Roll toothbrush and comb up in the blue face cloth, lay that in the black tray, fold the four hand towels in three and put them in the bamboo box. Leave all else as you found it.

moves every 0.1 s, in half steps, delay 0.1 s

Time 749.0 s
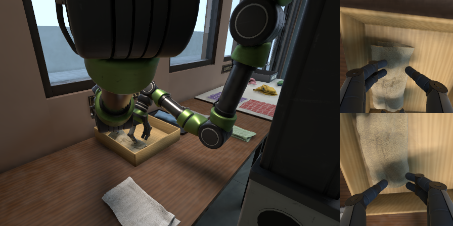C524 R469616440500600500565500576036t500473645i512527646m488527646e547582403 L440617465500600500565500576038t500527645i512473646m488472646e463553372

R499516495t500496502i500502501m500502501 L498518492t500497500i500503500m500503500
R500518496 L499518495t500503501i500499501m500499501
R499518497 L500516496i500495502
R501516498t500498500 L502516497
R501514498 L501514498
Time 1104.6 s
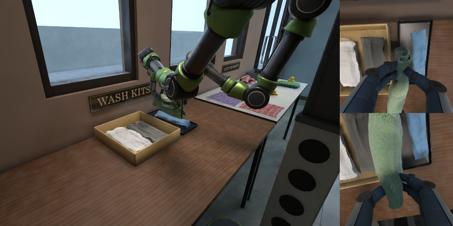C524 R511586477497600503571500571003t500491644i512511646m488511647e597561453 L478583503497600503571500570006t500523643i512500646m488500645e510543414

B510498539
B507499528
B504500516
hold
hold
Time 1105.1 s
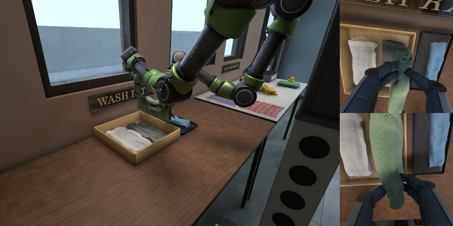C524 R499586470497600502562500578003t500491644i512511646m488511647e589561456 L464583492496600503563500577006t500523643i512500646m488500645e507543409

hold
hold
hold
hold
hold
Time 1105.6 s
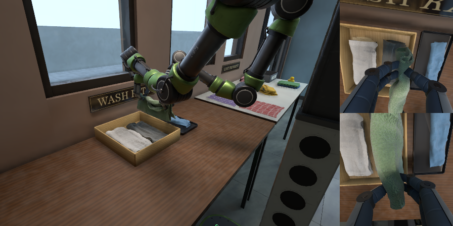C524 R500586470497600502563500578003t500491644i512511646m488511647e589561456 L464583492496600503563500577006t500523643i512500646m488500645e507543409

hold
hold
hold
hold
hold
